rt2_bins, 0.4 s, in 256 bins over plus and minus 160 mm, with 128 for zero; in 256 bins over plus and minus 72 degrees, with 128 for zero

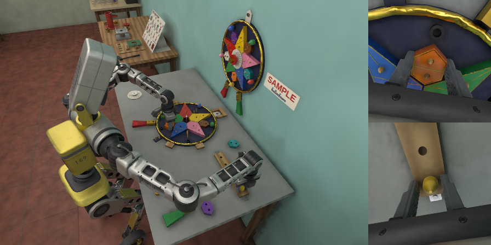R 409 -576 31, 0 0 -100, 93 -36 0, 35. L 425 -39 22, 0 1 -100, 36 93 0, 47. Base. Camera -96 -746 900, 48 53 -70, 74 -67 0

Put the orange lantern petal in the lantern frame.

0 128 128 126 128 128 128 174 128 128 126 128 128 128 169 128 128 128
